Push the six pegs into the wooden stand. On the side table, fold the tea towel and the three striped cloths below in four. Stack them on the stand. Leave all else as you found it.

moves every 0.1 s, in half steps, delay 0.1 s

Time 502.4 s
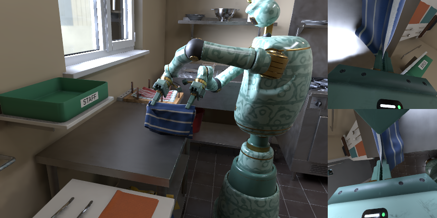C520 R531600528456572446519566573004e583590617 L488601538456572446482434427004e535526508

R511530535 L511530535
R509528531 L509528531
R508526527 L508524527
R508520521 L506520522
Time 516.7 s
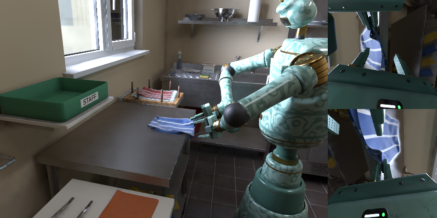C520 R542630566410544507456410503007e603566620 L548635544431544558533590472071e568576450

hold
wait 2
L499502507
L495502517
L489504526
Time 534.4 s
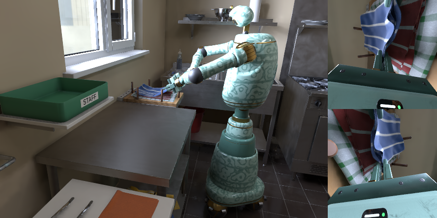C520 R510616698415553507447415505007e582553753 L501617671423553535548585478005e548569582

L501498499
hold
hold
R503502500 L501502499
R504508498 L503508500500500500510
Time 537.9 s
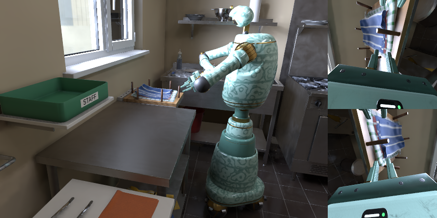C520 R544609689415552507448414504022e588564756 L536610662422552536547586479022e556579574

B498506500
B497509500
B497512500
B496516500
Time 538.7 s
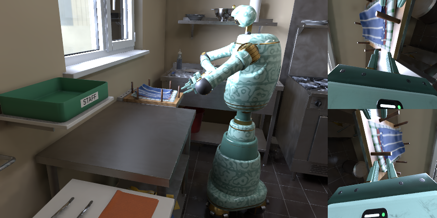C520 R544609677415552506449414504022e588564745 L536610650422552536547586479022e556579563

B491530500
B491533500
B490535500
B489538500
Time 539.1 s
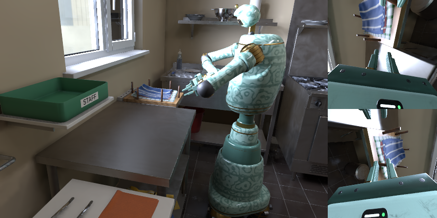C520 R545609663415552506449414504022e588564732 L537610636422552535547586479022e557579550

B488540501
B488541501
B487543500
B487545500
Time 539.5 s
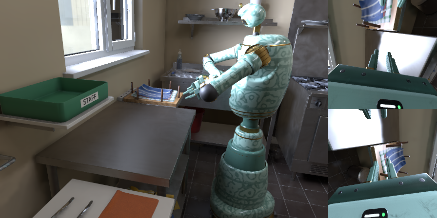C520 R545609644415552506449414504022e589564714 L537610617422552535547586479022e557579532

B486547501
B486548501
B485550500
B485551500
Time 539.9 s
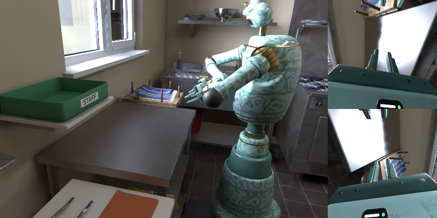C520 R546609626415552506448414504022e589564693 L538610599422552535547586479022e558579510

B485551501
B485552501
B485553500
B484553500
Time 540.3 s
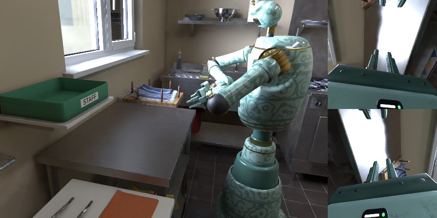C520 R547609599415552506448414504022e590564669 L539610572422552535547586479022e559579487

B484553501
B485553501
B485553501
B485552500
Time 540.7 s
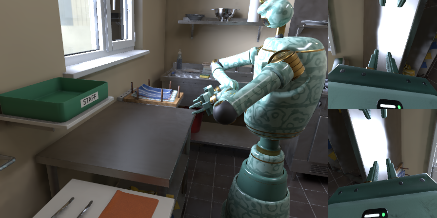C520 R548609575415552506448414504022e591564645 L540610548422552535547586479022e560579463

B485551500
B485550501
B485549501
B486547500
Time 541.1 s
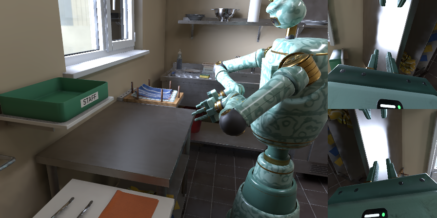C520 R549609552415552506448414503022e592564621 L541610524422552535547586479022e562579439

B486546500
B487545501
B488543501
B488541500
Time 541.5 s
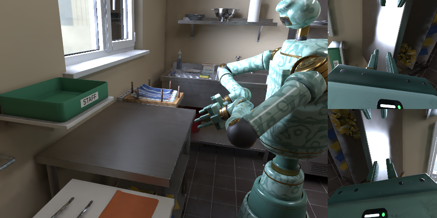C520 R550609530415552506448414503022e592564600 L542610503422552535547586479022e563579418

B488539500
B489537500
B490535501
B491531501
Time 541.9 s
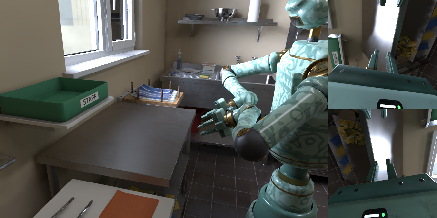C520 R550609513415552506448414503022e593564582 L542610486422552535547586479022e563579400

B491529500
B492527500
B493524500
B494520500
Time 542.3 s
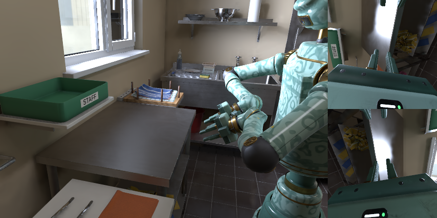C520 R551609500415552505448414503022e594564568 L543610473422552535547586479022e564579386

B495517500
B496515500
B497512500
B497508500
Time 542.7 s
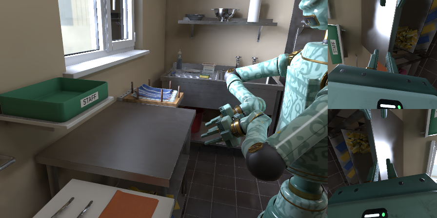C520 R551609492415552505448414503022e594564560 L543610465422552535547586479022e565579378

B498505501
hold
hold
hold
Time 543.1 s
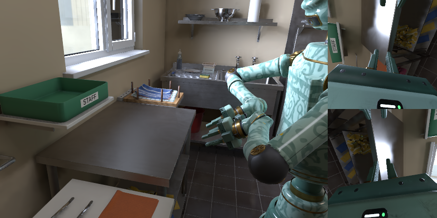C520 R551609490415552505448414503022e594564558 L543610463422552534547586479022e565579375

R497518503500500503503 L499518501501500501504
R494538506500502506509 L496538502502500504512
R489560509500502508500 L493558502502498507500
R486574512502502510506e505528486 L490570504503498508508e510518510
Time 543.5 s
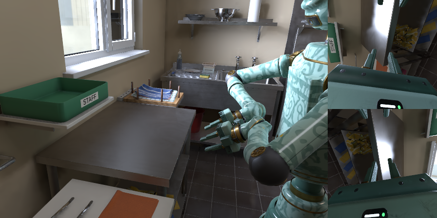C520 R551613491414550506450413503031e595566557 L543614463421550535546586480034e566580375

R486580512502502510500e504530482 L490578504504500507500e510518513
R486580512500502511506e507534479 L490578502504500507509e512522514
R486578512500502511500e507536476 L490578502503498508500e513526518
R488578513500502508505e509538473 L490578502503498508506e513526524
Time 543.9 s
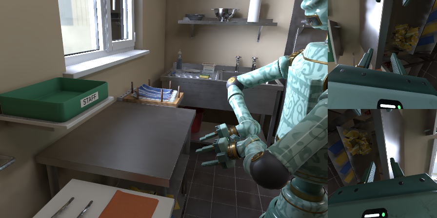C520 R547632494409542508458409503043e596573553 L540633464417544535540590483051e568585378

R490572510500502508500e509536473 L492568503503500506500
R492562509500502508500 L493560502503500506503
R493548507500502506500 L494548500
R493534504500502503500e520528491 L499534501502500504500
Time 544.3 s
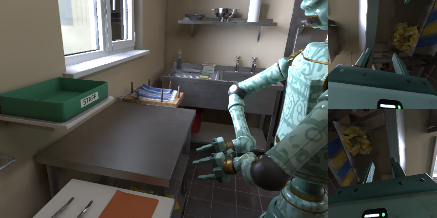C520 R544647496407535510465406504048e598581547 L538647465415539535536592485060e571590383

R497518503e517520500 L499516501
R501506501500500500503
hold
hold
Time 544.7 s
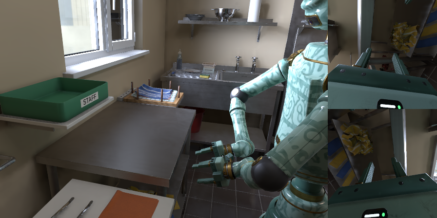C520 R543651497407534510466406504051e601586546 L538651465414537536534593486060e573592385

hold
hold
R500502500e507508504 L501502499
R500510500e524532515 L501512499e520528488
R501522499e537556519 L501524501e533552479
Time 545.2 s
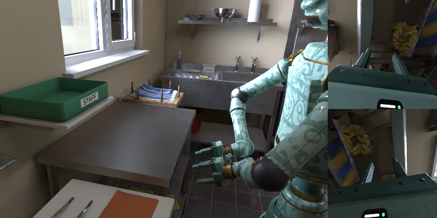C520 R543651497407535510466406504051e601586546 L538651465414537536534593486060e573592385

R503534500e541570520 L501534501e533564479
R501542501e540576516 L501542499501500499500e534568482
R500550500e540578510 L501552499e535570486
R500550500e533572506 L501550501500500500500e530566492
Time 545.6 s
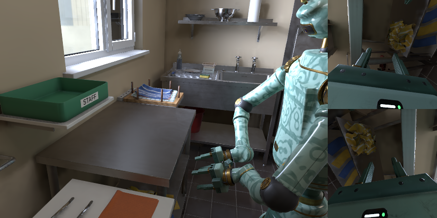C520 R543660497407535511465406504051e610600550 L538660465415538535536592486060e580605381

R501546501e527566506 L501546501e522562494
R501542499e523562505 L501542501e520558494
R501538499e520558505 L501538499e515554493
R500538500e517556505 L501538499e514552494
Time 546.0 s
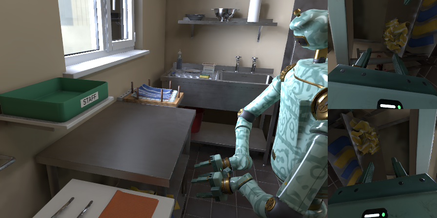C520 R544670496407535510465406504051e616615551 L538670465415538535535592485060e585619380

R501542501e518558504 L500542500e515554495
R501542499e520558502 L500542500e517554497
R501538499e517556502 L501538501e515552495
R500538500e517554502 L503538500e514552497
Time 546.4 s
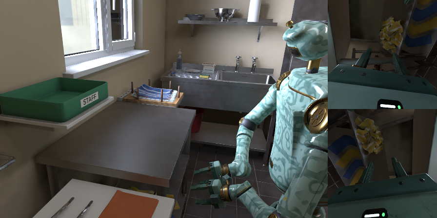C520 R544679497407535510465406504051e620628551 L538679465415538535535592485060e588631378

R501540501e518556501 L500538500e514552497
R500540500e520556500 L500542500e518552498
R500540500e521556498 L500540500e520552500
R500538500e521556498 L501538501e518552498
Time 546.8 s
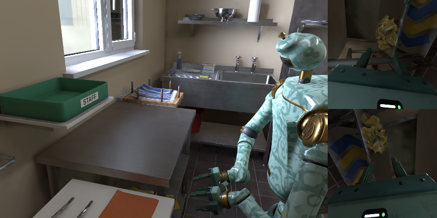C520 R544688497407535510465406504051e623640551 L538688465415538535535592485060e592642378

R500536500e523556497 L500536500e521552498
R500536500e528556494 L500536500e525552499
R500530500e530554492 L500530500e527550498
R500520500499500501500e530546492 L500520500e528542499
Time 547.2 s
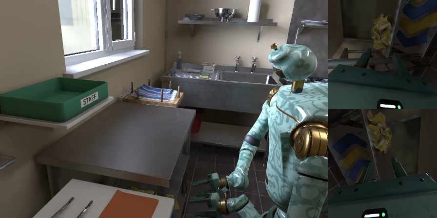C520 R544697497407535510465406504051e629653550 L538696465415538535535592485060e596654378

Re529528489 L500508500501500501500e528524502
Le520508502
hold
hold
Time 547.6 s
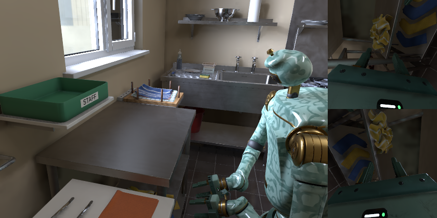C520 R543698497407535510466406504051e634659548 L538698465414538535535593486060e602660378

hold
R502502504494500503497
R502504507486502503500
R499508510479502505500
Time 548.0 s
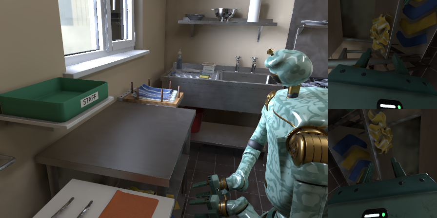C520 R544698497406534509467406507048e634659549 L538698465414538535535593486060e602659378

R497508511473502505496
R495508511470502505500
R492508512470502505500
R487510510472502506500
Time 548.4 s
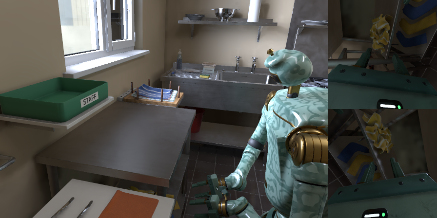C520 R542700500405532504471408527044e636658551 L538698465414538535535593486060e602659378

R485510507472502506495
R483508506470502505500
R480508506470502505500
R478510509472502506500
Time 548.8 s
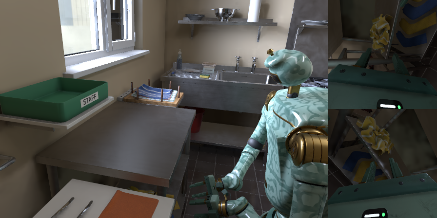C520 R539702501404528500475414544039e635658552 L538698465414538535535593486060e602659378

R476510508472502506495
R475510506472502503500
R472510506472502503500
R470508508472502506500
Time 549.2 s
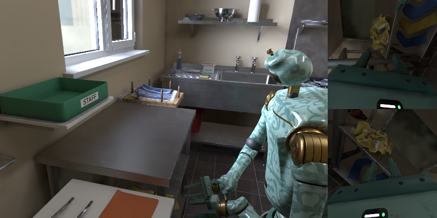C520 R533705503403523496480426564034e633658551 L538698465414538535535593486060e602659378

R469508506473502505500
R463510504483502503500
R458508498493502502497
R465506497500500500497
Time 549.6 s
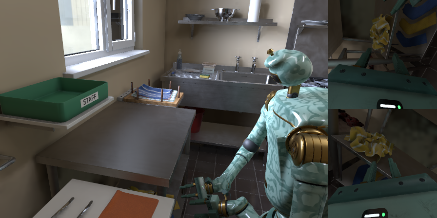C520 R525707504402518494483437576034e628658548 L538698465414538535535593486060e602659378

R473504496e472496492
R487502499
hold
hold
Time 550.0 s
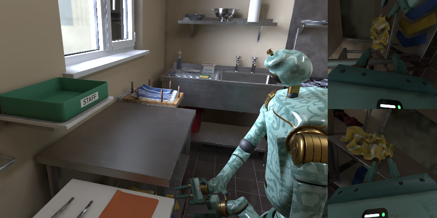C520 R520707504402518494483436575031e622658545 L538698465414538535535593486060e602660378

R500500500
R500500500
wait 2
R493500499
R483502498
R474504498
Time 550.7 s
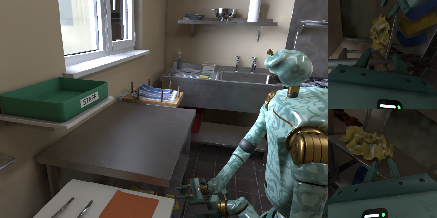C520 R520708504402519494483436575031e621658545 L538698465414538535535593486060e602660378

R469506498
R466506495
R467506496
R474504498
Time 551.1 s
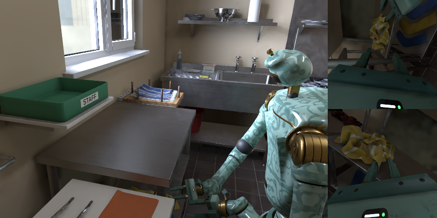C520 R513709503402518494483436575031e616658541 L538698465414538535535593486060e602660378

R484502499
R493502499
hold
hold
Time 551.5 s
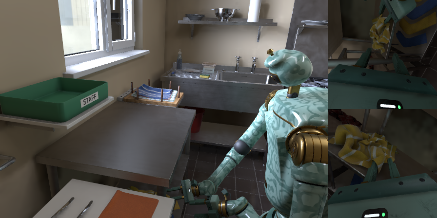C520 R509710503402518494483436575031e612657539 L538698465414538535535593486060e602660378

hold
R502498504500502500500
R504496507500504500500
R503494511500508500500
R499496513500512500500
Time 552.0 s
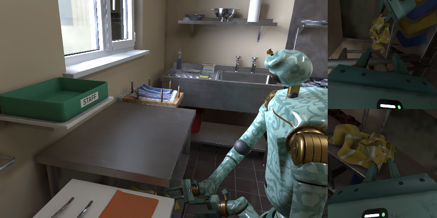C520 R509709503402519495484436575031e613657539 L538698465414538535535593486060e602660378

R493498510500512500500
R490500504500508500500
R489500503500506500500
R493500502
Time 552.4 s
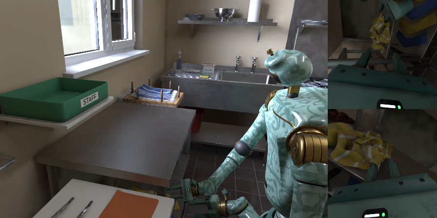C520 R508709505402519502490436577031e613658536 L538698465414538535535593486060e602660378

R497500500
hold
hold
hold
R497498500
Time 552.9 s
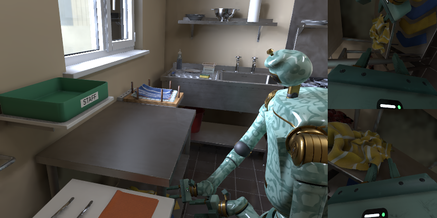C520 R507709506402519504491436577031e612658535 L538698465414538535535593486060e602660378

R496498499500500500487
R494500497
R494504494500500500480
R496504493
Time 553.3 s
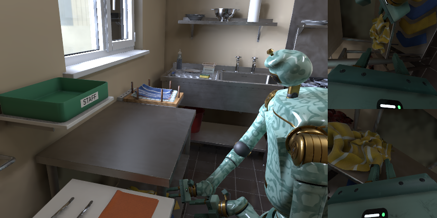C520 R506709505402519504491436577005e611657534 L538698465414538535535593486060e602660378

R500504492500500500495
R503504494
R503502497
R501500499
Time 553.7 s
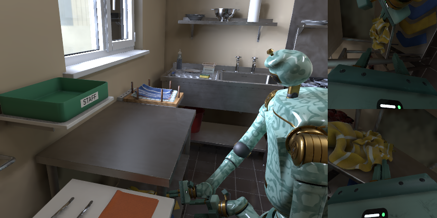C520 R506710504402519504491436577002e610657532 L538698465414538535535593486060e602660378

hold
R500500500
hold
R501498501
R504494507507500498500
R509490514514500497500
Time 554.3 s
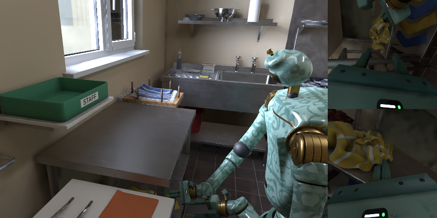C520 R506710504402519504491436576002e610657532 L538698465414538535535593486060e602660378

R513486521521498495500
R516484527528498494500
R516484532531498494500
R518486534531498494500
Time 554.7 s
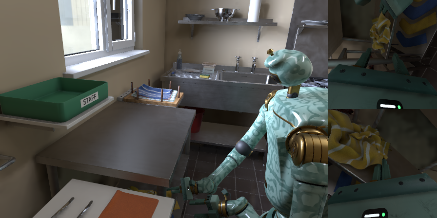C520 R509708509403523507487424564002e614658538 L538698465414538535535593486060e602660378

R519488535531500494500
R518488536530500492500e514492535
R518490539531498491500
R516490541529498489500
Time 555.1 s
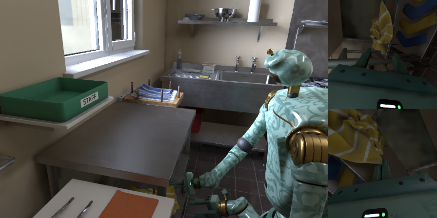C520 R513705517404527512481413545002e618657545 L538698465414538535535593486060e602659378

R518492542529500489500
R519492543528500491500
R518494545527500492500
R517496546525500491500
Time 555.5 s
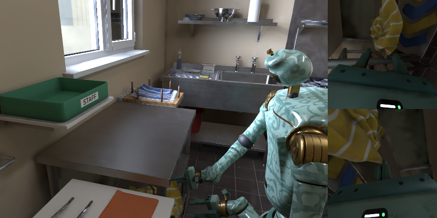C520 R517704526406531517474407525002e622655553 L538698465414538535535593486060e602659378

R517496543521500492500
R515496536517500494500
R512498528513502495500
R508498521508502497500
